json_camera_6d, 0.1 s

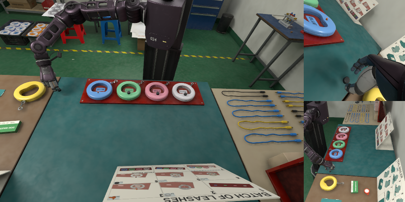R -525 -83 795, -9 63 77, 39 74 -55, 34, tips 13 16 105, 20 62 105, 5 63 105, -8 34 55, -18 33 50. Base. Camera 648, 10 -63 -77
{"arm": {"position": [-0.525, -0.083, 0.795], "rotation": [0.914, -0.254, 0.317, 0.395, 0.736, -0.549], "gripper": 0.034, "thumb": [0.013, 0.016, 0.105], "index": [0.020, 0.062, 0.105], "middle": [0.005, 0.063, 0.105], "ring": [-0.008, 0.034, 0.055], "little": [-0.018, 0.033, 0.050]}, "base": [0.000, 0.000, 0.000]}

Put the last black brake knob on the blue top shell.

{"arm": {"position": [-0.526, -0.081, 0.797], "rotation": [0.914, -0.254, 0.317, 0.395, 0.736, -0.550], "gripper": 0.034, "thumb": [0.013, 0.016, 0.105], "index": [0.020, 0.062, 0.105], "middle": [0.005, 0.063, 0.105], "ring": [-0.009, 0.034, 0.056], "little": [-0.018, 0.033, 0.050]}, "base": [0.000, 0.000, 0.000]}
